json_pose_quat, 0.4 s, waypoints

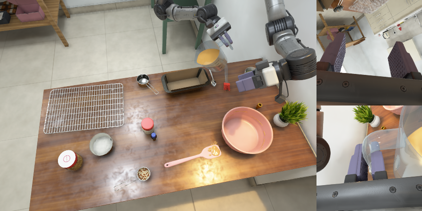R 341 181 257, 71 65 -27, 40 -69 -60, 10. L 623 193 346, 10 -80 -59, 76 -33 57, 70. Base. Camera 1028 -41 896, -45 -7 -89, -14 99 -1
{"right": {"position": [0.341, 0.181, 0.257], "rotation": [0.391, -0.797, -0.025, -0.460], "gripper": 0.010}, "left": {"position": [0.623, 0.193, 0.346], "rotation": [0.426, 0.801, 0.393, -0.148], "gripper": 0.070}, "base": [0.000, 0.000, 0.000]}

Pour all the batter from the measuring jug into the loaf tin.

{"right": {"position": [0.349, 0.169, 0.266], "rotation": [0.437, -0.788, 0.020, -0.434], "gripper": 0.000}}
